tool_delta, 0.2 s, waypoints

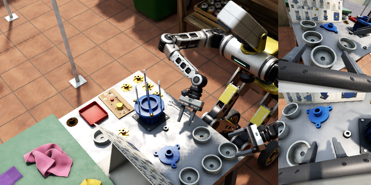R 83 1373 1122, -41 67 -63, -84 1 55, 42. L 292 1366 966, -94 33 -8, -8 0 100, 100. Base. Camera 1438, -7 71 70, 100 10 0

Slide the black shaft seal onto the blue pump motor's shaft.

R506505502481500517500 L498507493507501498500 B500500500
